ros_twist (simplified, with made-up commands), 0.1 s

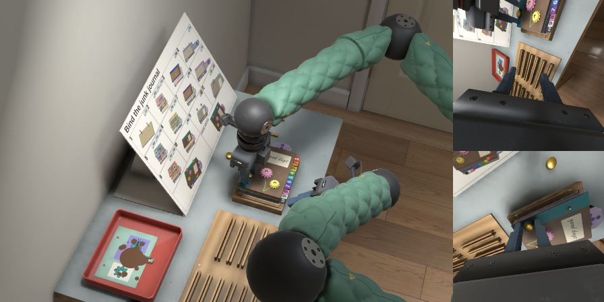R 724 -57 59, 0 0 -100, -5 -100 0, 26. L 550 25 132, 70 12 -71, -70 -12 -71, 50. Base. Camera 276 971 1524, 28 -56 -78, -88 -48 3

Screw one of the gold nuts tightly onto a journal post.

right_twist: {linear: {x: -0.002, y: -0.004, z: 0.008}, angular: {x: 0.02, y: -0.01, z: 2.13}}
right_gripper: {position: 0.026}
left_twist: {linear: {x: 0.000, y: 0.000, z: 0.000}, angular: {x: 0.00, y: 0.00, z: 0.00}}
left_gripper: {position: 0.050}
cmd_vel: {linear: {x: 0.000, y: 0.000}, angular: {z: 0.00}}
